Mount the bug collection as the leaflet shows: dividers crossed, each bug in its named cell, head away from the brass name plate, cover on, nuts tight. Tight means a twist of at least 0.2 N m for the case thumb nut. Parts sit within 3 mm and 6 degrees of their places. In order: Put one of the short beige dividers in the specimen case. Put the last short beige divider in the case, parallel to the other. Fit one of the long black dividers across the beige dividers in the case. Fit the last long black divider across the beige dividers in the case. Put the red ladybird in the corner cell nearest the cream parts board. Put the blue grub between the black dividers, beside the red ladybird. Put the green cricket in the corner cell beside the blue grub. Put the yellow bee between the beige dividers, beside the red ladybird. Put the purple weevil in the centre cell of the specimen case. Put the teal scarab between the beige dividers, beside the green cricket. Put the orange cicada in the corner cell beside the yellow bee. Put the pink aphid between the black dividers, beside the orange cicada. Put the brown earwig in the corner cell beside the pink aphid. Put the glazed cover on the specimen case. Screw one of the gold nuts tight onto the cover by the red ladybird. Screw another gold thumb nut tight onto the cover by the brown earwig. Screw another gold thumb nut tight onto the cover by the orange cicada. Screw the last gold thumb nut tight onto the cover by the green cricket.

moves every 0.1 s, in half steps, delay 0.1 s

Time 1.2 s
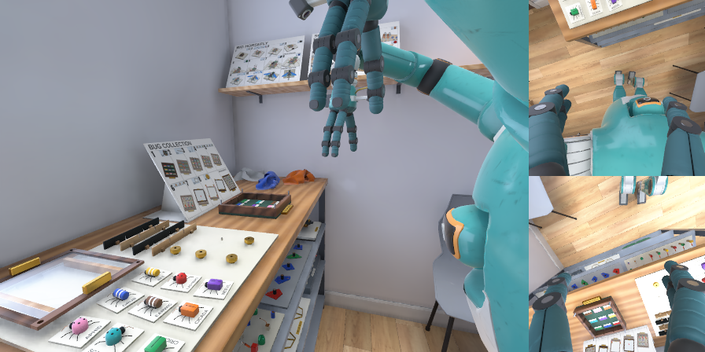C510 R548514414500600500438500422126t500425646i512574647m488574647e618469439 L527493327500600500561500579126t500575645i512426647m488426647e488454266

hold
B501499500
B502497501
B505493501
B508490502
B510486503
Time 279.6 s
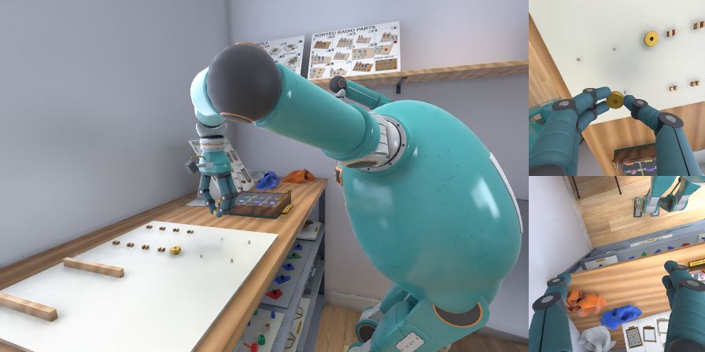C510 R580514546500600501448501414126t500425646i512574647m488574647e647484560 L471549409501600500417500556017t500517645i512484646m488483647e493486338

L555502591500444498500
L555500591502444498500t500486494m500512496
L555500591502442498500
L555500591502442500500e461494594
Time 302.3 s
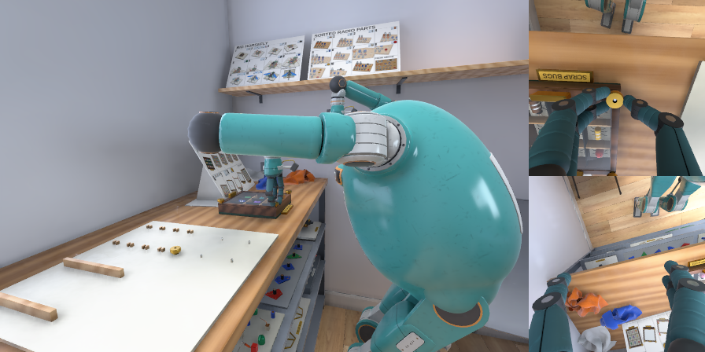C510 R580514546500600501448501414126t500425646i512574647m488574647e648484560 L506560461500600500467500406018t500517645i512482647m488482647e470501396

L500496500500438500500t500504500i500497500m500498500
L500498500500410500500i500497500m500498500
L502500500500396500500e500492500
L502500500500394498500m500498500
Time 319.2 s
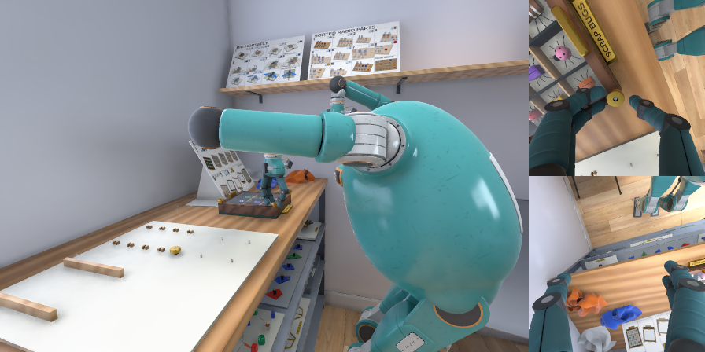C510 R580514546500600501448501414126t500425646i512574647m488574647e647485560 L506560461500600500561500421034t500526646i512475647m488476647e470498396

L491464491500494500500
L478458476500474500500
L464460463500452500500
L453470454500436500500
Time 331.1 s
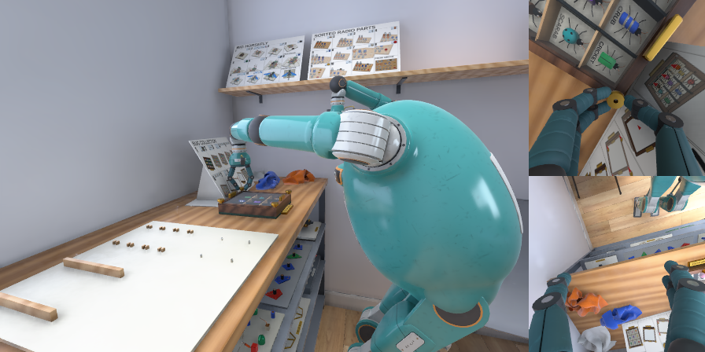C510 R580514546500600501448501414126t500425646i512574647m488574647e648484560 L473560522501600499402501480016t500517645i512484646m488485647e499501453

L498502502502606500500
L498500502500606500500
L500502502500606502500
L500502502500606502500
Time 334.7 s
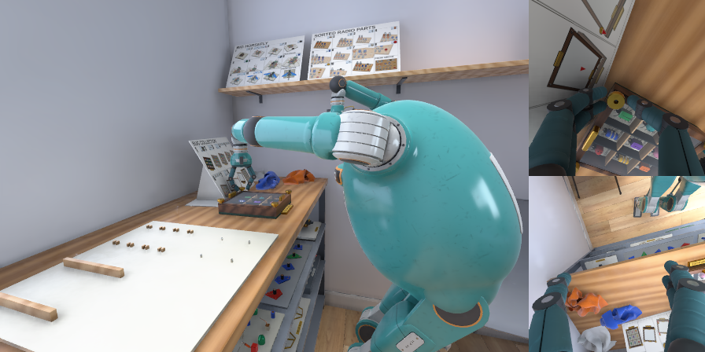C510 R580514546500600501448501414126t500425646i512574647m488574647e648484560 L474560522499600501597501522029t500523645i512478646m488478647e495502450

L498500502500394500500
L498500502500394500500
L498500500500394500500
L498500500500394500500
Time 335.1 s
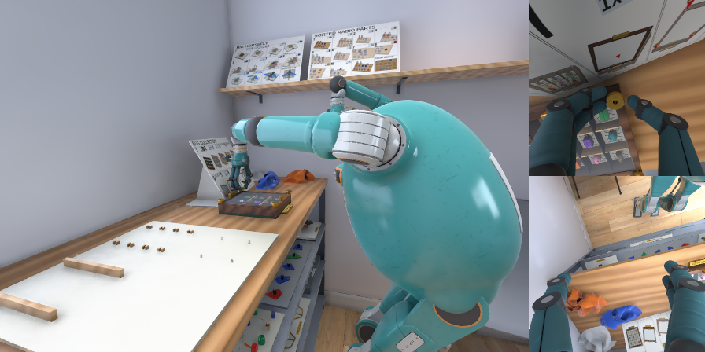C510 R580514546500600501448501414126t500425646i512574647m488574647e648484560 L473560523499600500552500585029t500523645i512478646m488477647e497502451

L500500500500394498500
L500502500500396498500
L498500500500396500500
L498500500500394500500
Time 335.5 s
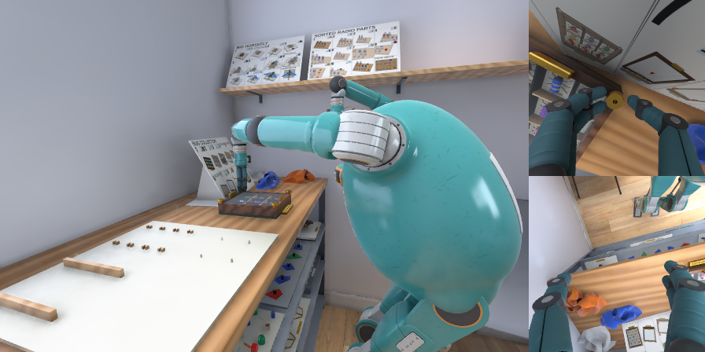C510 R580514546500600501448501414126t500425646i512574647m488574647e648484560 L473560523499600499476500597029t500523645i512478646m488477647e498502452

L498500498500394498500
L498500498500394498500
L498500498498394500500
L500500498498394500500
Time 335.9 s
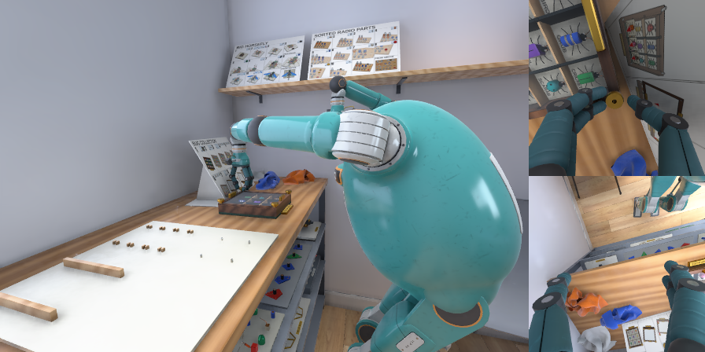C510 R580514546500600501448501414126t500425646i512574647m488574647e648484560 L473560523500600499414500550029t500523645i512478646m488477647e499501453

L502500498500394498500
L500500498500394498500
L500502498500394500500
L500500500500394500500
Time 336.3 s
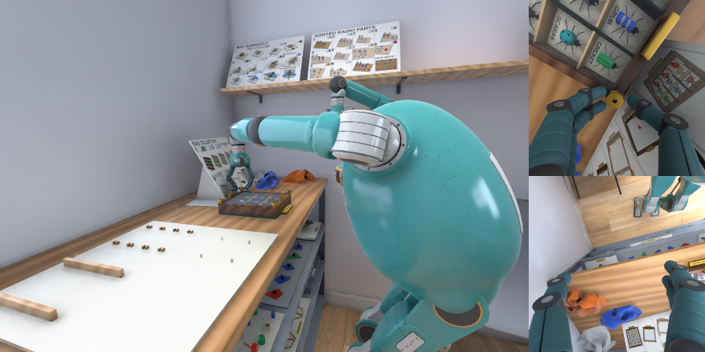C510 R580514546500600501448501414126t500425646i512574647m488574647e648484560 L473560522501600499404501473029t500523645i512478646m488477647e499501453

L500500498500394498500
L502500498500394498500
L502500498500396500500
L502500500500402500500
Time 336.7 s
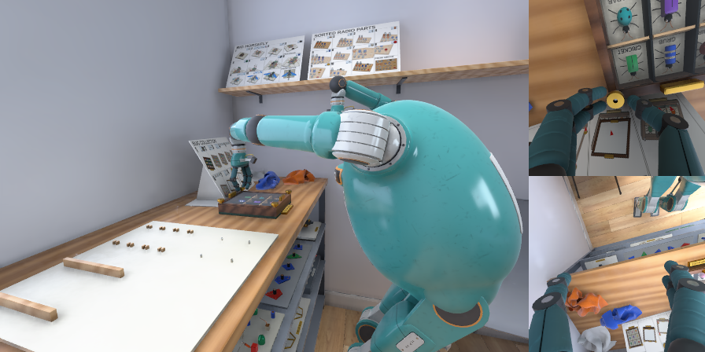C510 R580514546500600501448501414126t500425646i512574647m488574647e648484560 L473560522501600500452500412029t500523645i512478646m488477647e497501452

L500500500500438500500
L500500500500478500500
hold
hold
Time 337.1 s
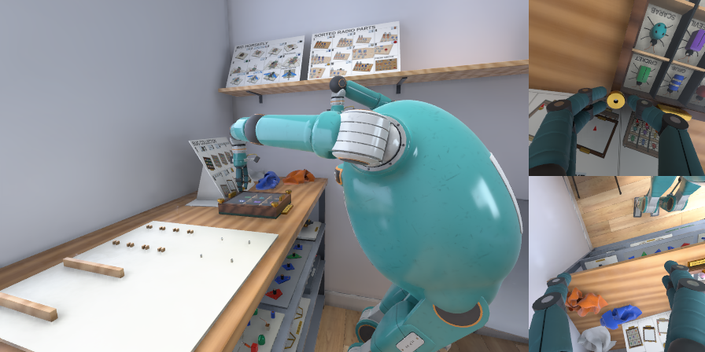C510 R580514546500600501448501414126t500425646i512574647m488574647e648484560 L473560522501600500487500401029t500523645i512478646m488477647e496500451

L500498500500502500500t500496500i500504500m500505500
L502496498500504502500t500495500i500505500m500506500
L502496498500504502500t500495500m500506499
L500498500500506500500t500495500i500505500m500506499
L500500500500516500500t500495500i500501500m500501500
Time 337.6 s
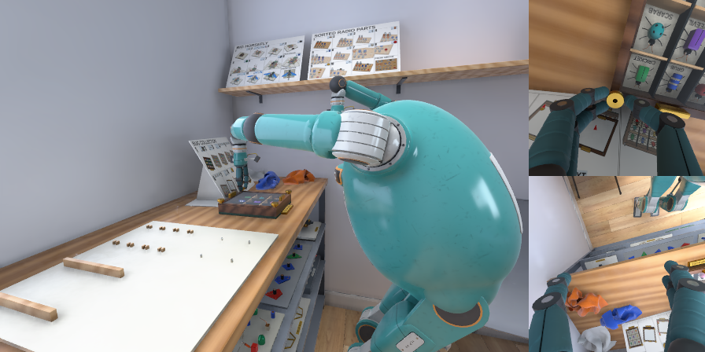C510 R580514546500600501448501414126t500425646i512574647m488574647e648484560 L473560522500600500485500401021t500519645i512481647m488482647e495500450

L500500500500530500500t500497499i500503499m500503499
L498500500500560500500t500491496i500507497m500507497
L498500502500588500500t500486493i500512495m500512495
L500500502500602502500m500512496
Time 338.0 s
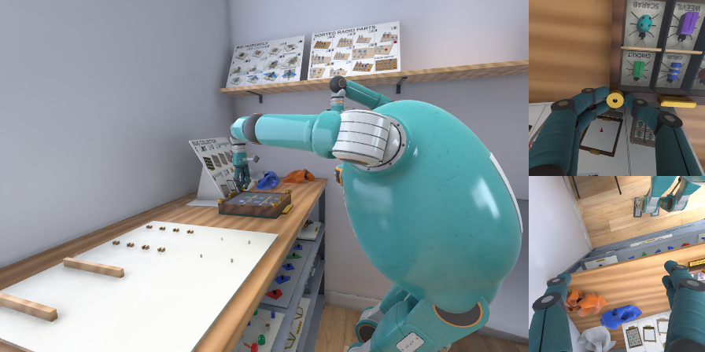C510 R580514546500600501448501414126t500425646i512574647m488574647e648484560 L473560522500600500460500408018t500517646i512482647m488483647e496500450

L500500502500606502500t500486494i500511496m500512496
L500500502500606500500
L500500502500606500500
L500500502500606502500
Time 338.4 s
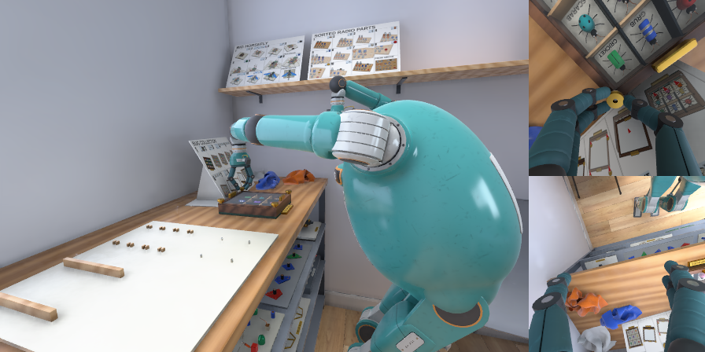C510 R580514546500600501448501414126t500425646i512574647m488574647e647484560 L473560522500600500411500454016t500517645i512483646m488484646e497501451

L500500502500606502500
L500500502500606500500
L502500502500606500500
L502500502500606502500
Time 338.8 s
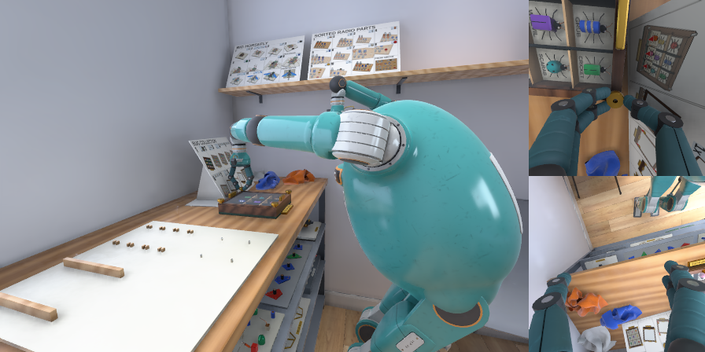C510 R580514546500600501448501414126t500425646i512574647m488574647e648484560 L473560522500600500408500540016t500517645i512483646m488484646e498501452

L502500500500606502500
L502500500500606500500
L502500500500606500500
L502500500500604500500
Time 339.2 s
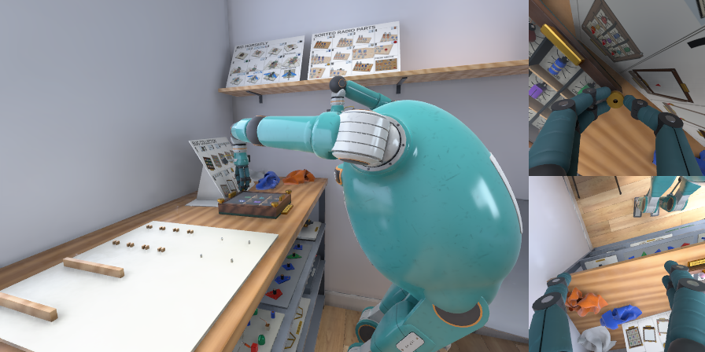C510 R580514546500600501448501414126t500425646i512574647m488574647e648484560 L473560523500600500465500594016t500517645i512484646m488484646e498502452

L502500500500606500500
L502500500502606502500
L502500498502606502500
L502500498500606500500
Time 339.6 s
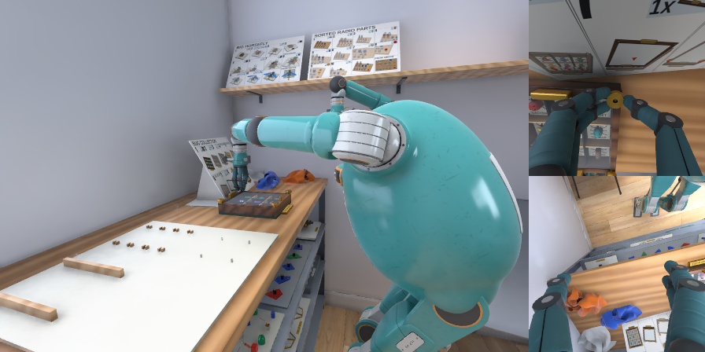C510 R580514546500600501448501414126t500425646i512574647m488574647e648484560 L474560523500600500542500591016t500517645i512483646m488484646e497502452

L500500498500606500500
L500500498500604502500
L500500498500606502500
L500500498500606500500
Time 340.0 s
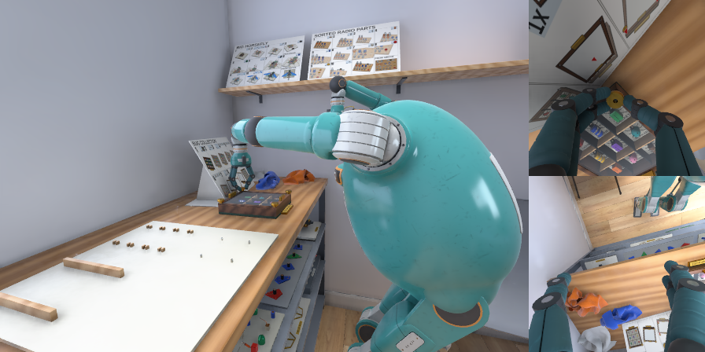C510 R580514546500600501448501414126t500425646i512574647m488574647e648484560 L474560522500600500594500534016t500517645i512483646m488484646e496502451

L500500498500606500500
L500500498500606500500
L498500498500606500500
L498500498500606500500
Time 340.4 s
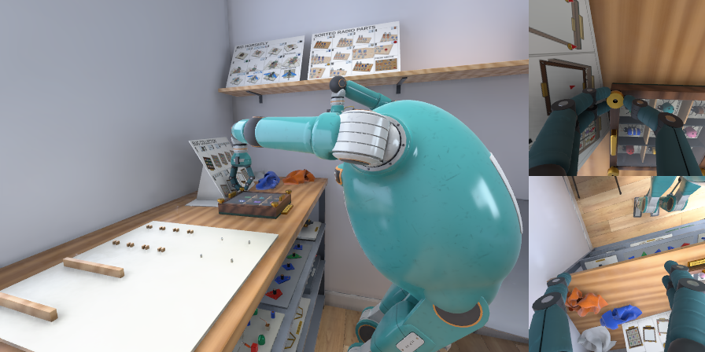C510 R580514546500600501448501414126t500425646i512574647m488574647e648484560 L474560522500600500590500456016t500517645i512483646m488484646e496502450

L498500498500598502500
L498500498500562500500
hold
L500500500
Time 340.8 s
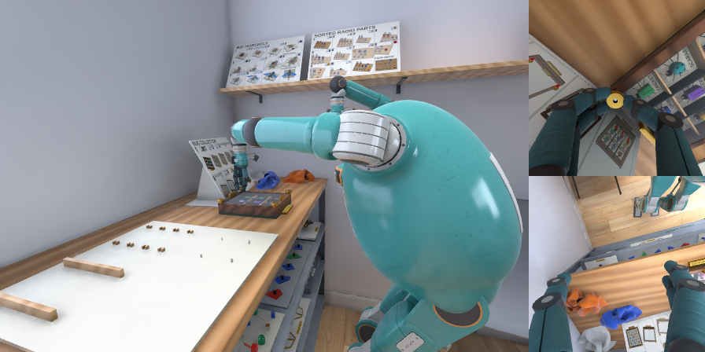C510 R580514546500600501448501414126t500425646i512574647m488574647e648484560 L474560522500600500546500411016t500517645i512483646m488484646e495502450

hold
Lt500489496i500508498m500509497
L500500500500498500500t500496499i500503499m500503499
L500498500500494500500t500501500i500499500m500499500
L500498500500486500500t500502500i500498500m500498500
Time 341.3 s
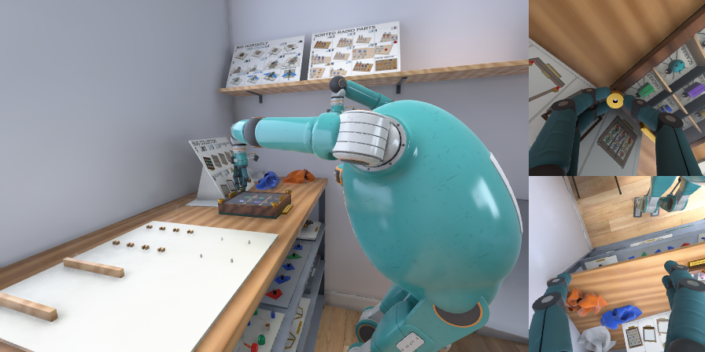C510 R580514546500600501448501414126t500425646i512574647m488574647e647484560 L474560522500600500544500410017t500517645i512483646m488484646e496502450

L500498500500472500500t500503500i500497500m500497500
L500500500500440500500t500503500i500497500m500497500
L502500502500410500500m500497500
L502500502500398500500t500502500
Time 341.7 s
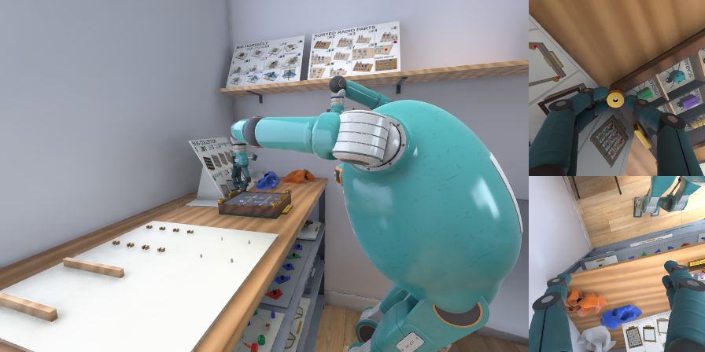C510 R580514546500600501448501414126t500425646i512574647m488574647e647484560 L474560522500600500565500424024t500521645i512480646m488480647e496502450

L502500502500396500500t500502500i500499500m500498500
L500500502500394498500i500499500
L500500502500394498500
L500500502500394500500
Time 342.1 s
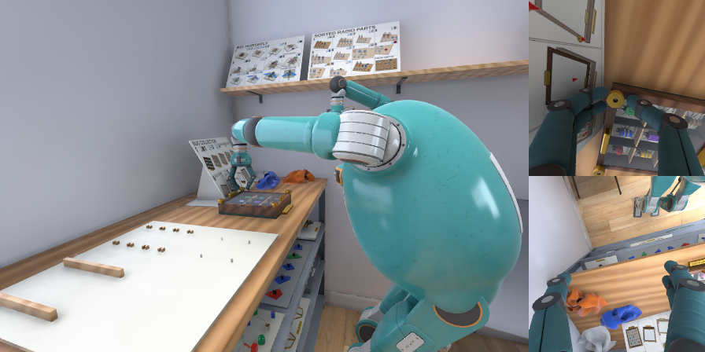C510 R580514546500600501448501414126t500425646i512574647m488574647e648484560 L474560522500600500600500492028t500523645i512478646m488478647e496502451

L500500502500394500500
L498498502500394500500
L498500500500394500500
L498500500500394500500
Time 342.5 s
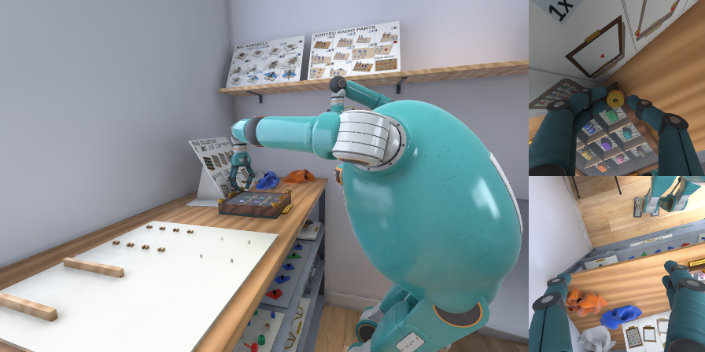C510 R580514546500600501448501414126t500425646i512574647m488574647e648484560 L474560522500600500575500566029t500523645i512478646m488478647e497502451

L498500500500394498500
L498500502500394498500
L500500500500394500500
L500500500500394500500
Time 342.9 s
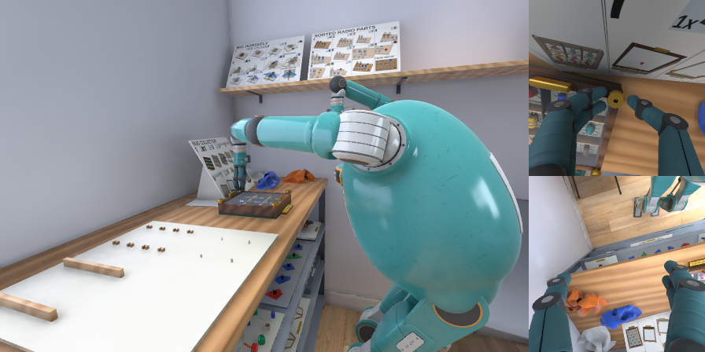C510 R580514546500600501448501414126t500425646i512574647m488574647e648484560 L473560523500600500506500600029t500523645i512478646m488478647e498502452

L498500498500394498500
L498502500500394498500
L498500498500394500500
L500500498500394500500
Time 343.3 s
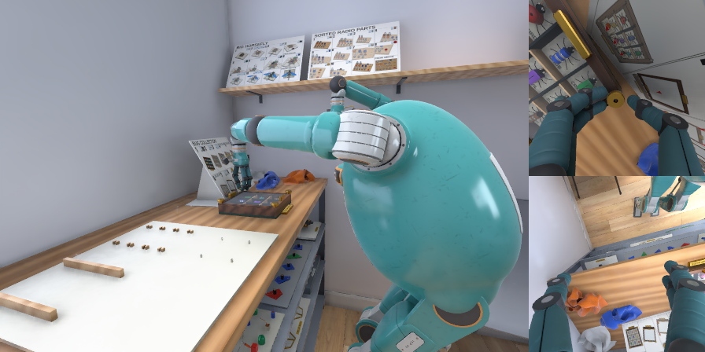C510 R580514546500600501448501414126t500425646i512574647m488574647e647484560 L473560522500600500432500574029t500523645i512478646m488478647e498501452

L500500498500394498500
L500500498500394498500
L500500498500394498500
L500500498500394498500
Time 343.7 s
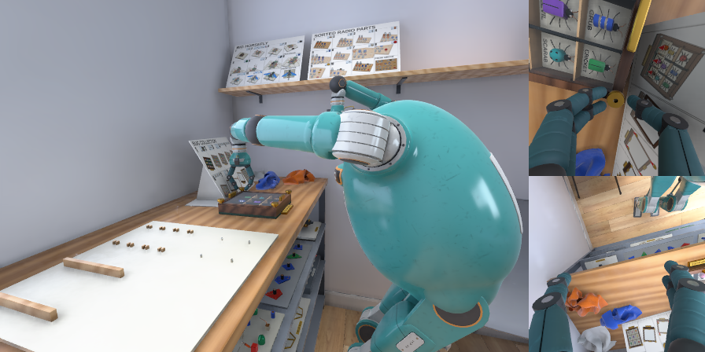C510 R580514546500600501448501414126t500425646i512574647m488574647e648484560 L473560522500600500400500503029t500523645i512478646m488478647e497501451

L500500498498394498500
L500500500498394500500
L502500500500394500500
L502500498500394500500
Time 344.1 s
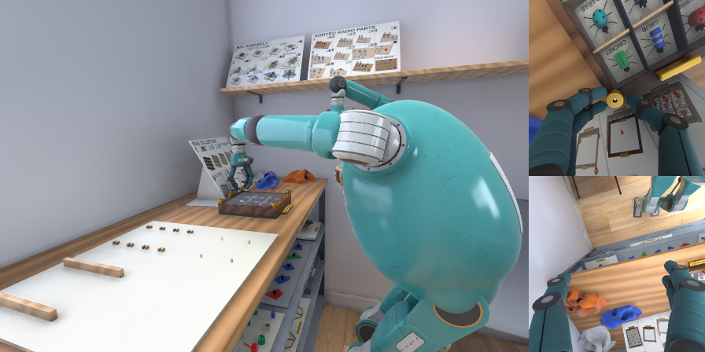C510 R580514546500600501448501414126t500425646i512574647m488574647e648484560 L473560522500600500428500430029t500523645i512478646m488478647e497501451

L502500498500402498500
L502500500500440498500
L500498500500478500500
hold
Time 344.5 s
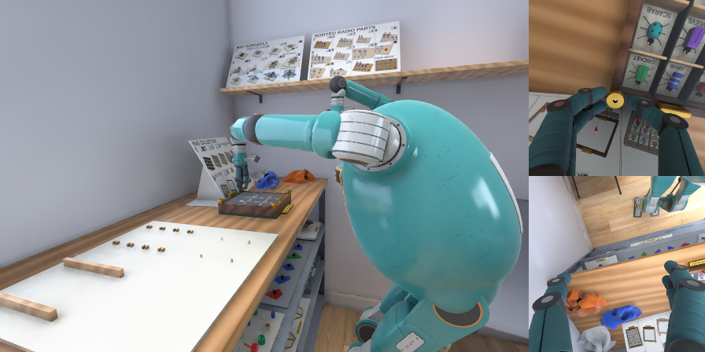C510 R580514546500600501448501414126t500425646i512574647m488574647e647484560 L473560522501600500485500401029t500523645i512478646m488478647e496500451

L500500500
Lt500496500i500504500m500504500
L500502500500502500500t500495500m500505500
L500502500500504500500t500495500i500504500m500505500
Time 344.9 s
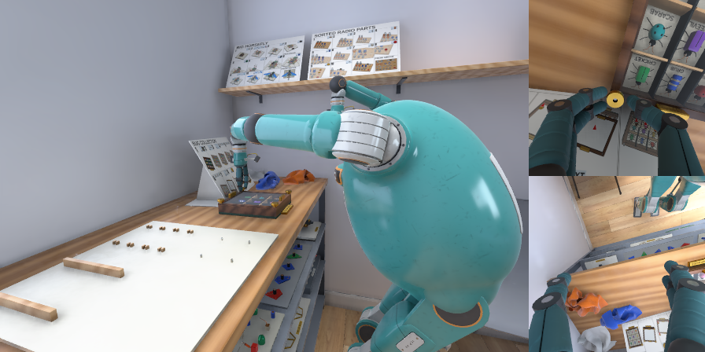C510 R580514546500600501448501414126t500425646i512574647m488574647e648484560 L473560522500600500487500401025t500521645i512480646m488479647e496500450

L500502500500506500500t500495500i500504500m500505500
L500500500500506500500t500499500i500501500m500505500
L500500500500514500500t500495498i500503499m500504498
L500502500500528502500t500489495i500508497m500508496
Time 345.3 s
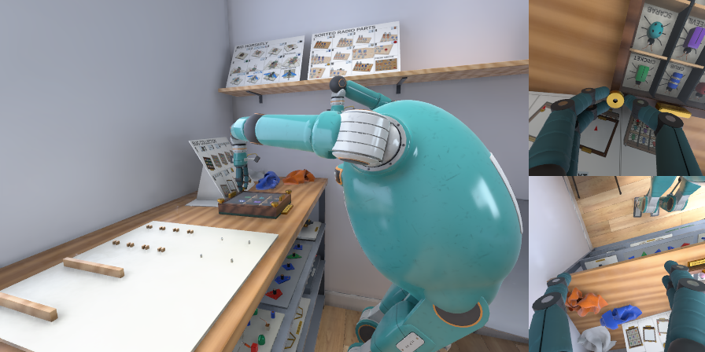C510 R580514546500600501448501414126t500425646i512574647m488574647e648484560 L473560522500600500482500402020t500519646i512482647m488483647e496500450

L500502500500560502500t500487495i500510497m500509496
L498500500500590500500t500490497i500507498m500507498
L498500502500604500500t500491497
L500500502500606500500t500490496m500508497
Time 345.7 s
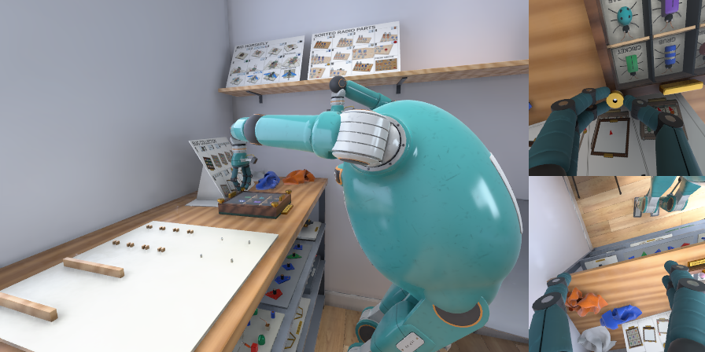C510 R580514546500600501448501414126t500425646i512574647m488574647e647484560 L473560522500600500436500423017t500517645i512483646m488483646e496500450

L500500502500606500500t500488495i500509497m500509497
L500500502500606502500t500487495m500510497
L500500502500606502500t500487494i500510496m500510496
L500500500500606500500t500489495i500508497m500508497
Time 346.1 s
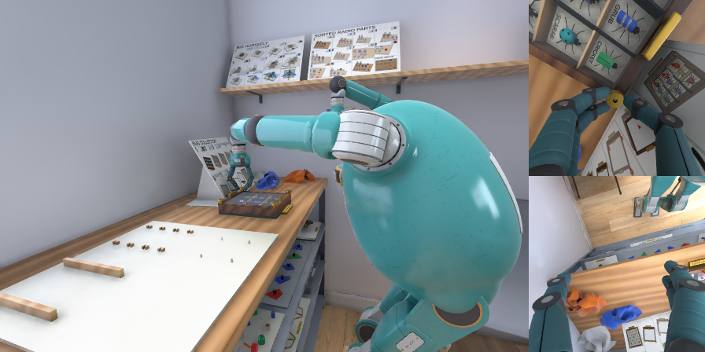C510 R580514546500600501448501414126t500425646i512574647m488574647e648484560 L473560522500600500400500492017t500517645i512483646m488484646e497501451

L502500500500606500500t500491497i500507498m500506498
L502500500500606502500t500489496m500507498
L500500500500606502500t500488495i500508497m500509497
L500500500500606500500t500486494i500509497
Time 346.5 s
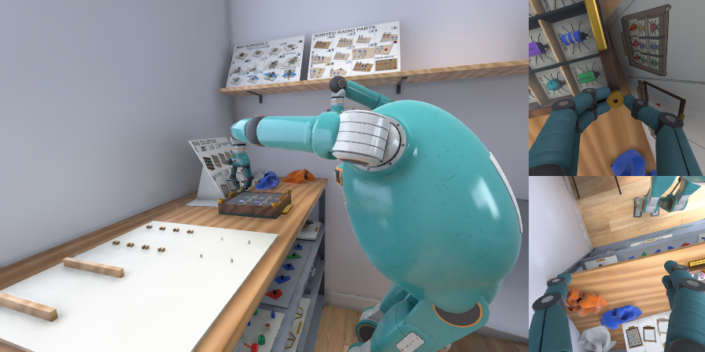C510 R580514546500600501448501414126t500425646i512574647m488574647e648484560 L473560523500600500424500566017t500518645i512483646m488484646e497501452

L500500500500606500500
L500500500500606502500
L500500500502606502500m500509497
L500500500502606500500t500489495i500508497m500508497
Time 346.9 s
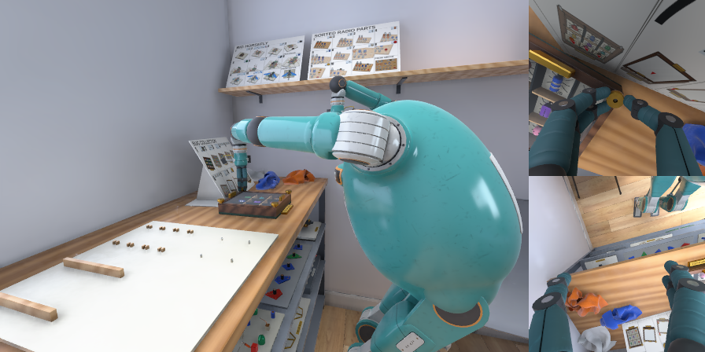C510 R580514546500600501448501414126t500425646i512574647m488574647e648484560 L474560523500600500494500600017t500517645i512483646m488484646e498502452

L500500498500606500500t500491497i500506498m500506498
L500500498500606502500t500489496i500507498m500507498
L500500500500606502500t500487495i500508497m500508497
L500500500500606500500t500486495i500509497m500509497
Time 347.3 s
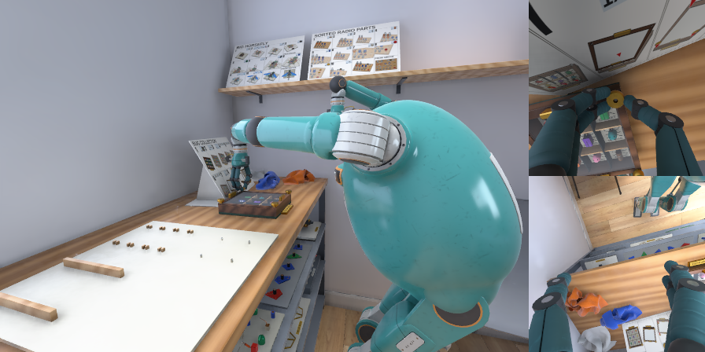C510 R580514546500600501448501414126t500425646i512574647m488574647e648484560 L474560522500600500567500574017t500518645i512483646m488484646e497502452

L500500498500606500500
L500500498502606502500
L500500498502606502500
L500500498500606500500
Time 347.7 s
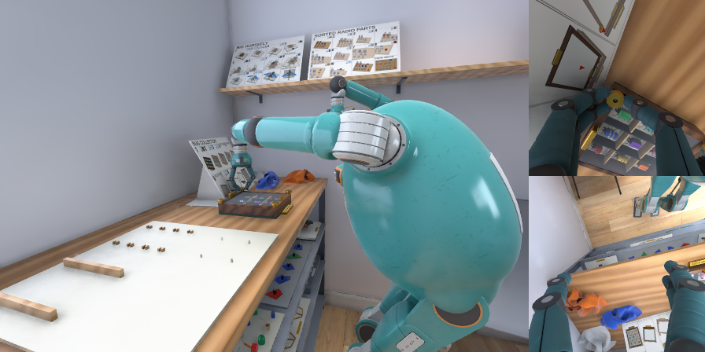C510 R580514546500600501448501414126t500425646i512574647m488574647e648484560 L474560522499600500600501503016t500517645i512483646m488484646e496502451

L498500500500606500500
L498500500500606500500
L498500500500606502500t500488495m500508497
L500500500500598502500t500486494m500509497
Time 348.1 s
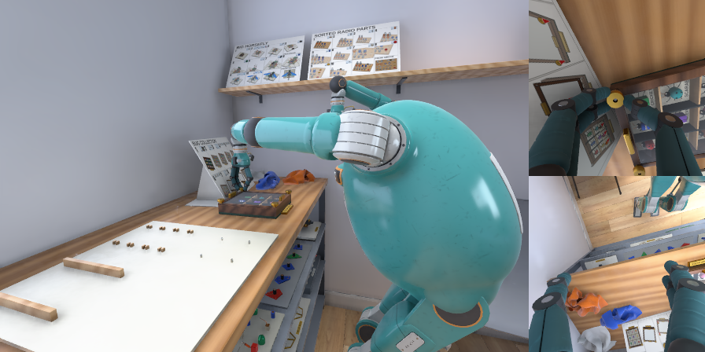C510 R580514546500600501448501414126t500425646i512574647m488574647e647484560 L474560522500600500579500438017t500517645i512483646m488484646e496502450

L500500500500562500500
Lt500489495i500508497m500508497
L500500500500504500500t500491496i500506498m500506498
hold
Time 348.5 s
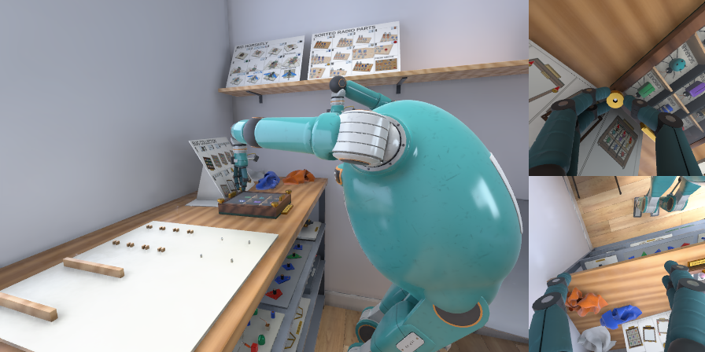C510 R580514546500600501448501414126t500425646i512574647m488574647e647484560 L474560522500600500542500409016t500517645i512483646m488484646e495502450

hold
L500500500500498500500t500493498i500505499m500504499
L500500500500494500500t500498499i500502499m500502499
L500498502500486500500t500501500i500499500m500499500
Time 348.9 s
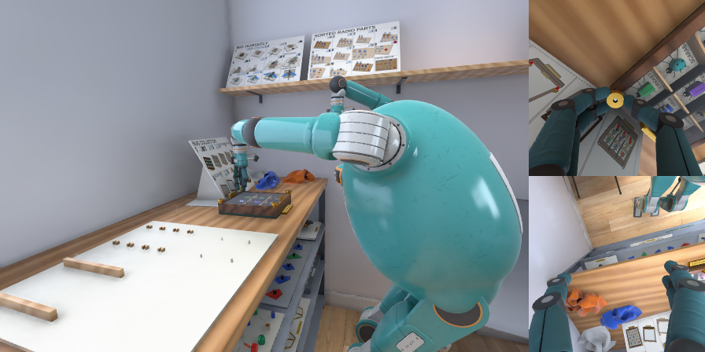C510 R580514546500600501448501414126t500425646i512574647m488574647e648484560 L474560522500600500543500410017t500518645i512483646m488484646e495502450

L500496502500472500500t500502500i500498500m500498500
L502496500500440500500t500503500i500496500m500497500
L502498500500410498500m500497500
L500500502500396498500i500498500
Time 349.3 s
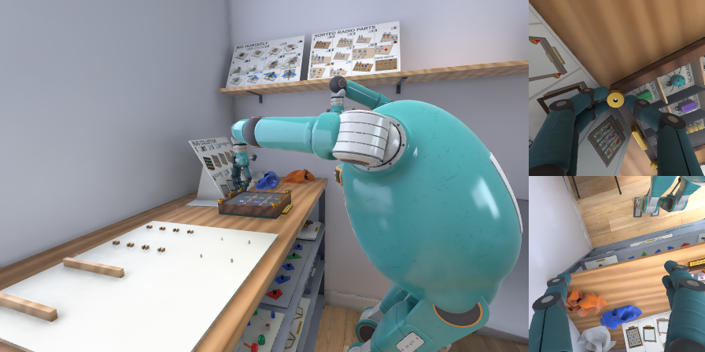C510 R580514546500600501448501414126t500425646i512574647m488574647e648484560 L474560522500600500570500429023t500521645i512480646m488481646e495502450

L500500502500394500500t500501500m500498500
L502500502500394500500t500502500i500499500m500498500
L500500502500394498500
L500500502500394498500
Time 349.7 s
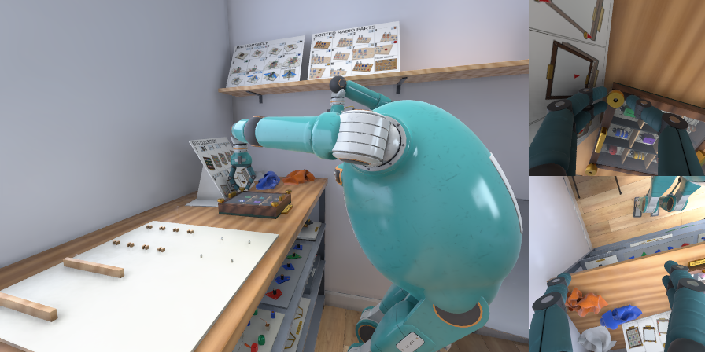C510 R580514546500600501448501414126t500425646i512574647m488574647e648484560 L474560522500600500600500501027t500523645i512478646m488479647e496502451

L500500502500394500500
L500500502500396500500
L498500502500394498500
L498500500500394498500
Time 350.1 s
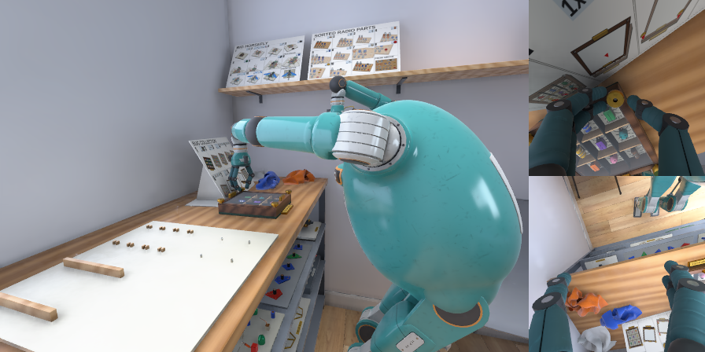C510 R580514546500600501448501414126t500425646i512574647m488574647e648484560 L474560523500600500570500572029t500523645i512478646m488478647e497502451

L498500500500394500500
L498500500500394500500
L498500500500394498500
L498500500500394498500
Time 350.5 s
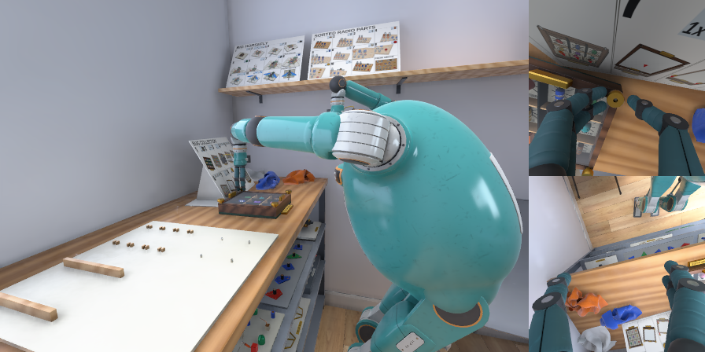C510 R580514546500600501448501414126t500425646i512574647m488574647e648484560 L473560523500600500497500600029t500523645i512478646m488478647e497502452

L500500500498394498500
L500500498498394500500
L498500498500394500500
L498500498500394500500
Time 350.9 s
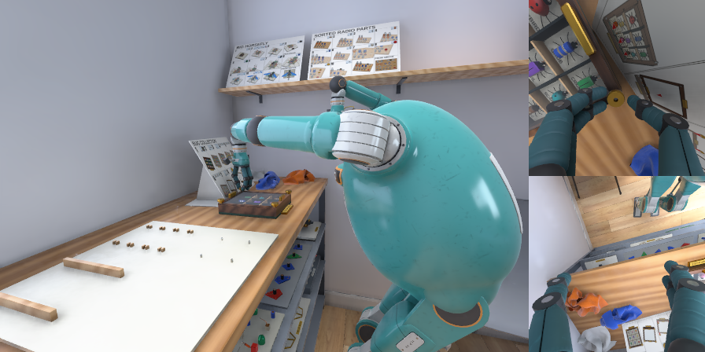C510 R580514546500600501448501414126t500425646i512574647m488574647e648484560 L473560522500600500426500567029t500523645i512478646m488478647e498501452

L500500498500394498500
L500500498500394498500
L500500498500394500500
L500500498500394500500
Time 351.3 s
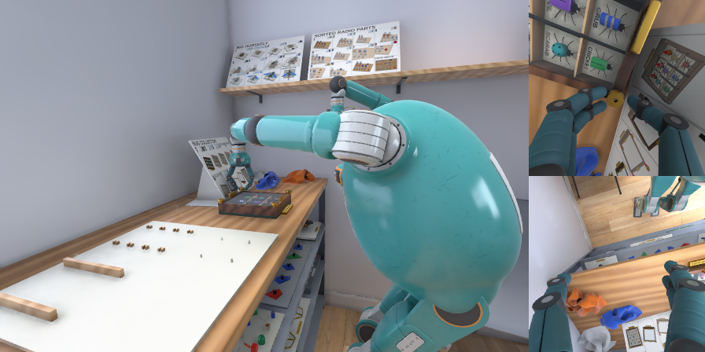C510 R580514546500600501448501414126t500425646i512574647m488574647e648484560 L473560522500600500400500494029t500523645i512478646m488478647e497501451

L500500498500394498500
L500500498500394498500
L502500500500394500500
L502500500500394500500
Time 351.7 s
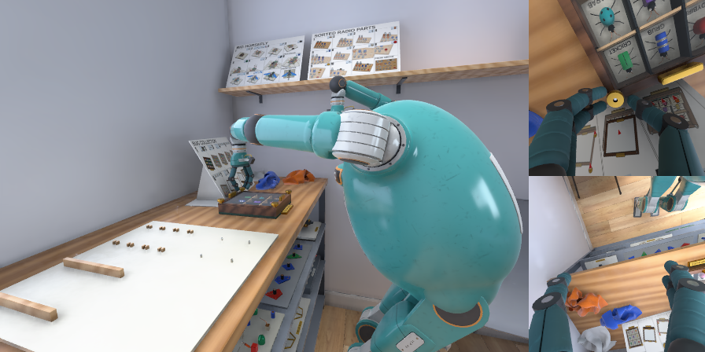C510 R580514546500600501448501414126t500425646i512574647m488574647e648484560 L473560522500600500435500424029t500523645i512478646m488478647e496501451

L502500500500402498500
L502500500500438498500
hold
L500500500
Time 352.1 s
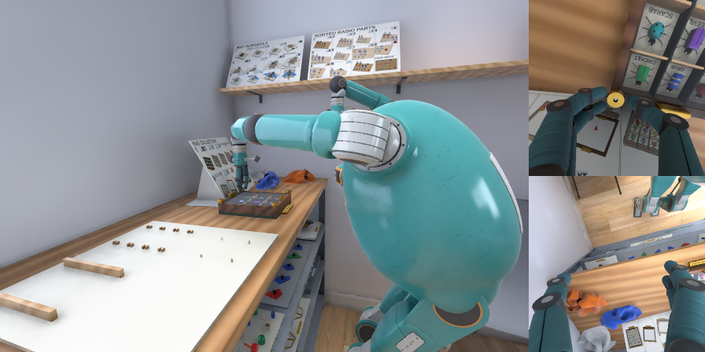C510 R580514546500600501448501414126t500425646i512574647m488574647e648484560 L474560522500600500486500401029t500523645i512478646m488478647e496500450

L500498500500500500500
L500500500
Lt500496500i500503500m500504500
L500502500500502500500i500504500m500505500
L500502498500504500500t500496500i500504500m500505500
